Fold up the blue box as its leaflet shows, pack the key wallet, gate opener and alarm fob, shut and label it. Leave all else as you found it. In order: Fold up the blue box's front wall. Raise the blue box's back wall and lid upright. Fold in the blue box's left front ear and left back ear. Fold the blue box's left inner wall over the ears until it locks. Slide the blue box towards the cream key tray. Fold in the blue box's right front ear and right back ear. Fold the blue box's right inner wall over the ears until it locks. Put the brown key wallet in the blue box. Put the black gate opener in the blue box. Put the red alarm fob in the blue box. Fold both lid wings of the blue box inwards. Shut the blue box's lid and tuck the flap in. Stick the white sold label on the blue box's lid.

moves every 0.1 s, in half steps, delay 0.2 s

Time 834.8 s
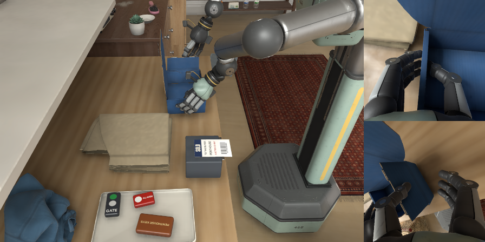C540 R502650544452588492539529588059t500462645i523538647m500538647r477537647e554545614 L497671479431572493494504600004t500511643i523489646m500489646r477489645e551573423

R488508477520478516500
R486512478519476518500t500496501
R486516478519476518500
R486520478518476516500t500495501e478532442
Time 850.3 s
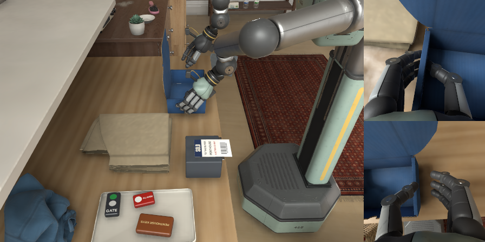C540 R504657541444583501503500600026t500478644i523522646m500522646r477521646e548562609 L496671479430571489494509599004t500511643i523490645m500489645r477489645e549574426

R503530507
R503536507t500496502
R504538509t500494503
Rt500493504
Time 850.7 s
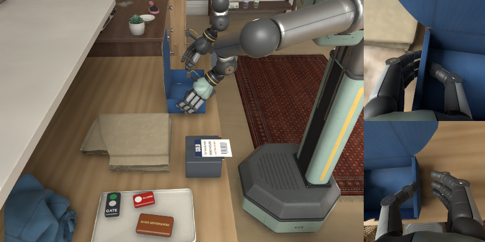C540 R503658541443582500503503600026t500480643i523522646m500523646r477523647e549564610 L497671479430571489494509599004t500511643i523490645m500490645r477489645e549574426

Rt500491505
Rt500490505
Rt500489505
R504538509t500488506
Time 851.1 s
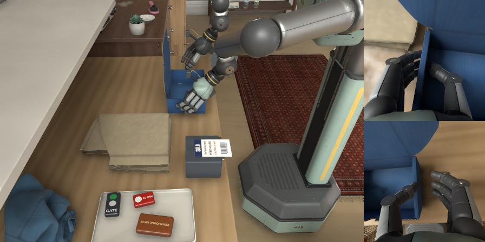C540 R503658540442582499503504600025t500480642i523522646m500523646r477523647e549564611 L497671479430571489494509599004t500511643i523490645m500490645r477489645e549574427

R503540507t500487506
Rt500486506
Rt500485506
Rt500484506
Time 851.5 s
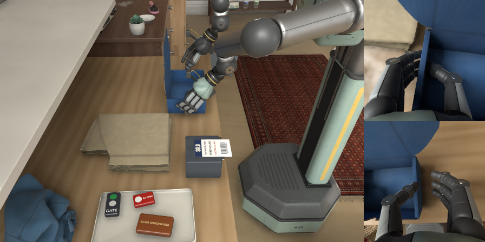C540 R503658540442582498503504600025t500480643i523522646m500523646r477523647e549564611 L497671479430571489494509599004t500511643i523490645m500490645r477489645e549575427

Rt500483506
Rt500482505
Rt500481505
Rt500481505
Rt500480505
R501536508 Lt500481491i500510496r500510496
R501514508t500480505 Lt500484492i500509496m500509496r500509496
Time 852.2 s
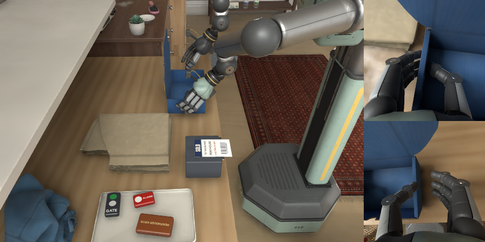C540 R503658540442582498503504600026t500479644i523522646m500523646r477523647e549564611 L497671479430571489494509599004t500511643i523490645m500489645r477489645e549575427

R504490509 Lt500488495i500506498m500507498r500506498
R520474517 Lt500496498i500502499m500502499r500502499
R536462534t500503499 Lt500501500i500499500m500499500r500500501
R536464559t500512497e517470530 Lr500499500
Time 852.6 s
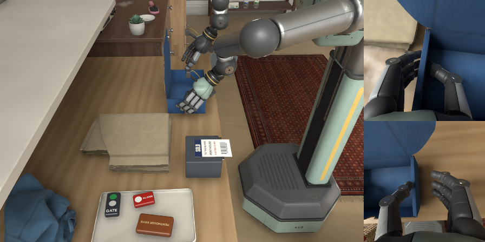C540 R504656542444583500503502600042t500463648i523522646m500523646r477523647e549563611 L497671479431571489494509599004t500511643i523489646m500489646r477489645e549574426

R524472577t500513497 Lt500499500r500501500
R513476586t500509497 Lt500499500r500500499
R507480582t500505498 L506496504499498498500t500501500i500498500m500498500r500498500
R505488552t500503499 L512478503499500487500t500506500i500493500m500493500r500493500
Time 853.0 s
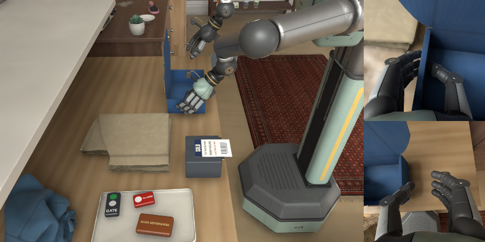C540 R510648557444583501503501600033t500472646i523522646m500523646r477523647e558556626 L497671479431571489494509599007t500513643i523488646m500488646r477488646e549575426

L519456503501500476500t500512500i500490500m500489500r500489500
L529436501500498470500t500512501i500491501m500491501r500491501
L536428493497498468500t500507501
L532436473498500475500
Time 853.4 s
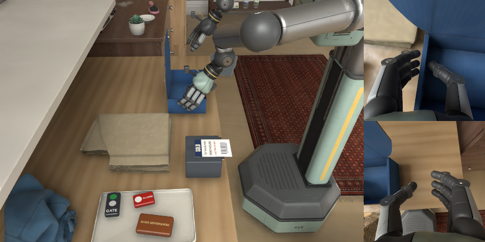C540 R510646563444583501503500600030t500475645i523522646m500523646r477523647e563556633 L500663479442581489495510599025t500521644i523480646m500479646r477479646e549567425

L524454449500500485500
L517464423
L515472413499500498500e563492408
L513474408e572492409
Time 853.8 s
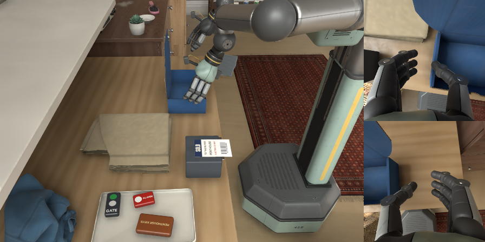C540 R510646564444583501503500600030t500475645i523522646m500523646r477523647e563556633 L505651468452587489496511599029t500524644i523477647m500477647r477477647e557559413

L512476417e573500417
L510484452e549510447
L506496489
R501504506
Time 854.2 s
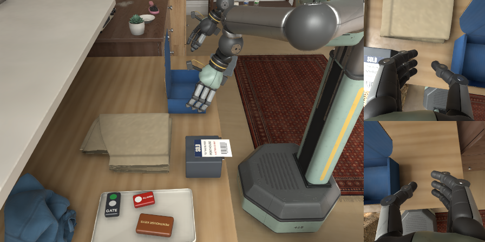C540 R510646563444583502503500600030t500475645i523522646m500523646r477523647e563556633 L507646450453587489497511599029t500524644i523477647m500477647r477477647e569556398

hold
hold
hold
R504500505 B501502499
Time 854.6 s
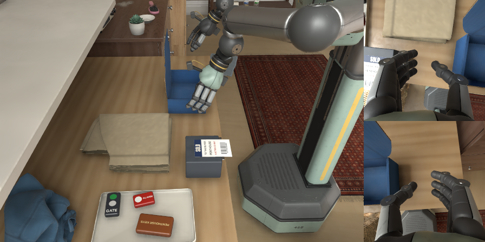C540 R510647564444583501503500600030t500475645i523522646m500523646r477523647e563556633 L507646450453587488497511599029t500524644i523477647m500477647r477477647e569556398

R505502507 B501503499
R503502507 B502504498
R506502508500498500500 B503505498
R507502512 B503506497
